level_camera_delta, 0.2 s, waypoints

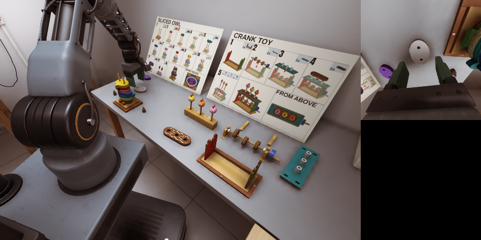R -225 425 772, 0 100 0, -48 0 -88, 62. Base. Camera 1227, -1 67 75, 100 2 0

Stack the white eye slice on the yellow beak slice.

R500502500500501500500 B500500500
